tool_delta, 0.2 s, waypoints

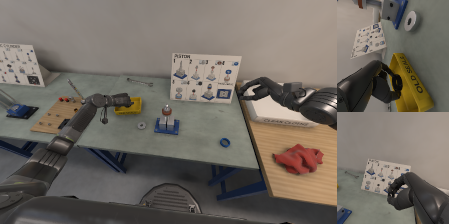R 300 348 369, -49 80 35, 19 -29 94, 11, tips 15 34 124, 24 57 126, 6 61 126, -10 43 56, -22 42 51. L -266 589 544, -11 75 65, -99 0 -16, 28, tips 15 -17 125, 15 -76 125, 6 -45 63, -10 -43 56, -22 -41 51. Base. Head 6 50. Camera 639, 0 78 63, 100 0 0

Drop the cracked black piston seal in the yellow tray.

R500500500500500500489t500516495i499496499m500490495r500500500l500500500 L512499512500500500485t502482497i501518497m500499500r499499500l500499500 B500500500
